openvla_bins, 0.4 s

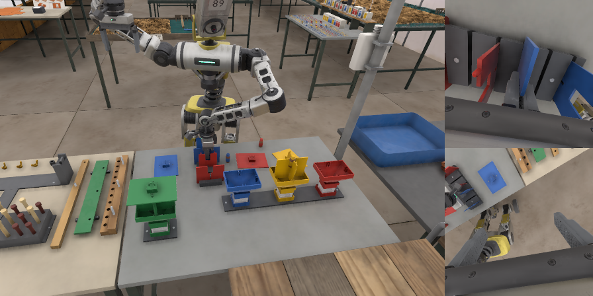R -388 -387 1025, -3 79 61, -99 -9 8, 110. L -74 37 1249, -3 79 61, -17 -61 78, 3. Base. Camera 1651, 3 -79 -61

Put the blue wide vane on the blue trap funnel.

128 128 128 128 128 128 255 132 85 91 129 129 127 0 128 128 128
